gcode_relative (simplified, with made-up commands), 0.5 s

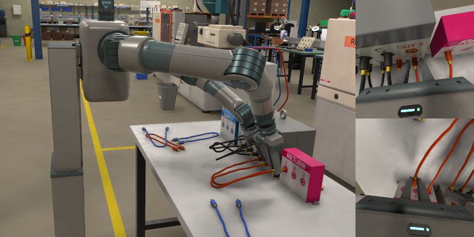R 661 -336 968, 33 0 -94, -1 100 0, 17. L 736 -145 923, 51 0 -86, 1 -100 0, 32. Base. Camera -98 -1466 1544, 29 92 -28, 96 -29 3

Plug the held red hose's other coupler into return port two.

T1 G91 G1 X8.5 Y7.2 Z-5.9 A0.0 B0.0 C0.0 S0.0
T2 G91 G1 X-34.3 Y6.9 Z78.8
